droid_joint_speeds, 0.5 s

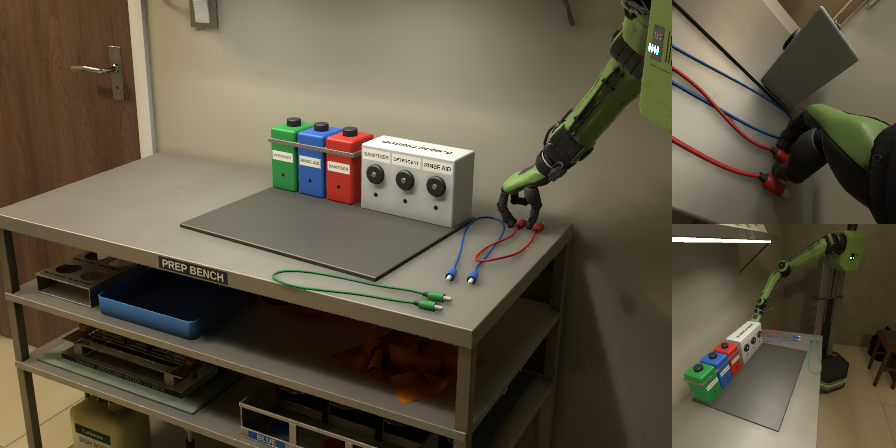R joints -45 58 45 12 81, 81 -721 16, -11 -13 -99, 80 -60 -1, 24, tips 15 27 124, 23 65 125, 6 67 125, -10 40 66. Torso joints 826. Base. Camera 551 985 654, -4 -94 -35, -100 5 0

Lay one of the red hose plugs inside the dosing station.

[0.00, 0.00, 0.00, 0.00, 0.00, 0.87, 0.000, 0.014, 0.000, 0.000, -0.011, 0.001, 0.000, -0.013, 0.001, 0.000, 0.000, 0.000, 0.000, 0.000, 0.000, 0.000]
